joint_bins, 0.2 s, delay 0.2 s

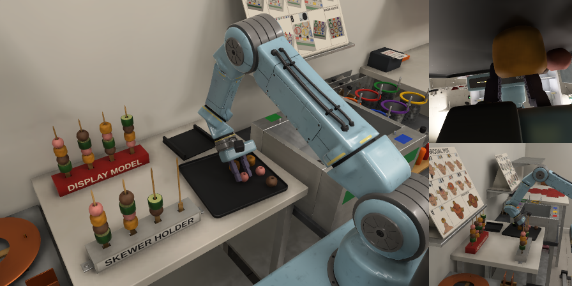R joints -4 58 -9 94 -17 82 -32, 487 -17 22, -65 1 -76, -1 -100 -1, 26. Torso joints 575. Base. Camera -94 481 669, 67 -47 -57, -57 -82 0

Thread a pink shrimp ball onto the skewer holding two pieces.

128 124 128 130 126 131 127 71 128 128 128 128
